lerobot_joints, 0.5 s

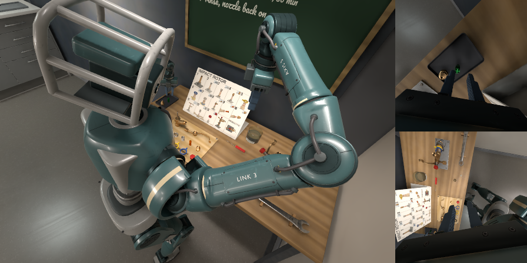R joints 142 37 -99 95 -46 108 -65, 358 -160 505, 1 0 -100, -80 -60 0, 28. L joints 95 64 -123 65 -75 66 -131, 475 529 76, -1 0 -100, 78 -63 0, 28. Torso joints 427. Base. Camera -73 -396 850, 46 50 -73, 78 -62 7
{"right_j1.pos": 142.1, "right_j2.pos": 37.0, "right_j3.pos": -99.0, "right_j4.pos": 94.9, "right_j5.pos": -46.4, "right_j6.pos": 108.5, "right_j7.pos": -64.8, "right_grip.pos": 25, "left_j1.pos": 94.7, "left_j2.pos": 63.7, "left_j3.pos": -122.5, "left_j4.pos": 65.2, "left_j5.pos": -75.0, "left_j6.pos": 66.0, "left_j7.pos": -131.2, "left_grip.pos": 25, "t1.pos": 426.7, "forward.pos": 0.0, "left.pos": 0.0, "turn_left.pos": 0.0}

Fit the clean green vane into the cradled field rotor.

{"right_j1.pos": 142.0, "right_j2.pos": 37.0, "right_j3.pos": -99.0, "right_j4.pos": 94.9, "right_j5.pos": -46.5, "right_j6.pos": 108.5, "right_j7.pos": -64.8, "right_grip.pos": 25, "left_j1.pos": 92.0, "left_j2.pos": 64.7, "left_j3.pos": -121.3, "left_j4.pos": 65.6, "left_j5.pos": -75.8, "left_j6.pos": 63.9, "left_j7.pos": -146.9, "left_grip.pos": 25, "t1.pos": 426.7, "forward.pos": -0.2, "left.pos": 0.1, "turn_left.pos": 0.0}
